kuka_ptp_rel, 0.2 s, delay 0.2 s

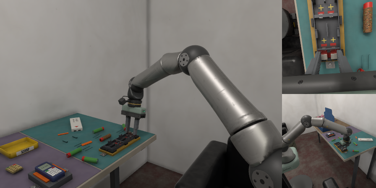R joints 30 47 10 71 4 68 -115, 620 -217 37, 0 21 -98, 100 0 0, 35. Torso joints 404. Base. Camera 60 512 436, 55 -80 -23, -82 -57 0

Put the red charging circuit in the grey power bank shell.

PTP_REL {A1 -0.04, A2 -0.32, A3 -0.03, A4 0.61, A5 -0.09, A6 -0.74, A7 -0.03}
GRIP(44.8)
